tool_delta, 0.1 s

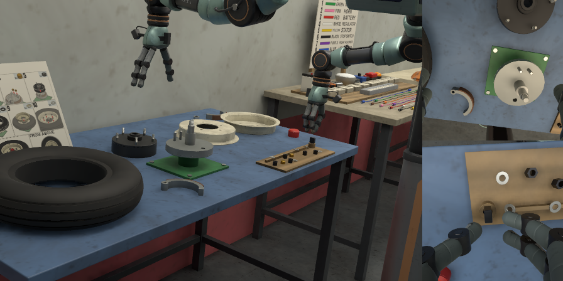R 395 449 1880, -4 100 -6, -62 -7 -78, 21, tips 0 -20 145, 12 18 147, -12 18 147. L -134 271 1555, 0 100 0, 53 0 85, 126, tips 0 75 145, 12 -74 147, -12 -74 147. Base. Camera 528, 2 27 96, 100 -9 0

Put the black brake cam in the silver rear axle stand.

R500500504500500500501t500500500i500500500m500500500 L500500500500500500500
